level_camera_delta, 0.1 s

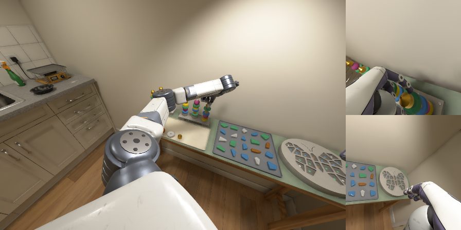R 365 186 138, 0 100 0, 89 0 46, 96, tips 15 -12 123, 21 106 124, 4 106 125, -13 107 122, -28 104 102. L 235 444 637, 1 100 0, 44 0 -90, 8, tips -3 -30 124, 32 -61 126, 7 -45 69, -10 -42 62, -22 -40 56. Base. Head 63 40. Camera 609, 0 64 77, 100 0 0

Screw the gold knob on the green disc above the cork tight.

R500500500 L500500500500500500511t513508500i488492500m500500499l500500500 B500500500 E500500
